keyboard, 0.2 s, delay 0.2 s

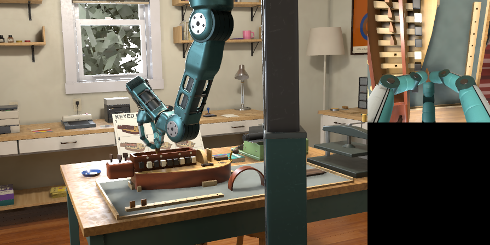R -116 315 1590, 20 98 -4, -14 -1 -99, 4, tips 0 -11 151, 9 5 151, -8 5 151. Base. Camera 503, 0 14 99, 100 3 0

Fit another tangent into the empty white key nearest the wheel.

> f8 w21 k1 l1 x4 index 1 0 0
